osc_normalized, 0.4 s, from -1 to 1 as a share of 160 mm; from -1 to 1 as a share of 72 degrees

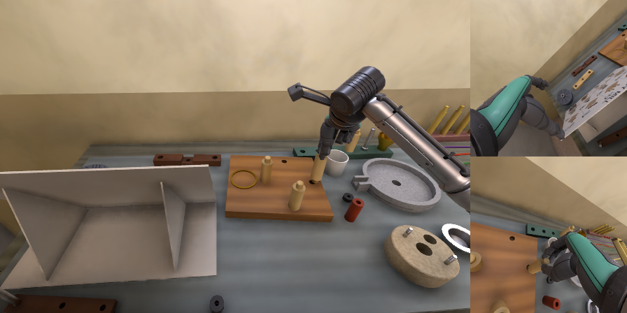R 582 -267 146, -2 2 -100, 86 -50 -3, 7, tips 15 33 124, 23 56 126, 5 54 123, -10 42 56, -22 41 51. L 441 350 414, 0 0 -100, -99 17 0, 96, tips 15 12 123, 24 -105 124, 6 -106 125, -10 -40 66, -21 -39 60. Base. Head -4 29. Camera 162 -6 474, 78 -6 -62, -7 -100 1

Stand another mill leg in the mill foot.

[-0.008, 0.015, -0.029, 0.005, -0.075, 0.000, 1.00, 0.000, 0.000, 0.000, 0.000, 0.000, 0.000, 0.000, 0.000, 0.000, 0.000, 0.000, 0.000, 0.000, 0.000, 0.000, 0.000, 0.000, 0.000, 0.000, 0.000, 0.000, -1.00, 0.000, 0.000, 0.000, 0.000, 0.000, 0.000, 0.000, 0.000, 0.000, 0.000, 0.000, 0.000, 0.000, 0.000, 0.000, 0.000, 0.000, 0.000, 0.000, 0.000]
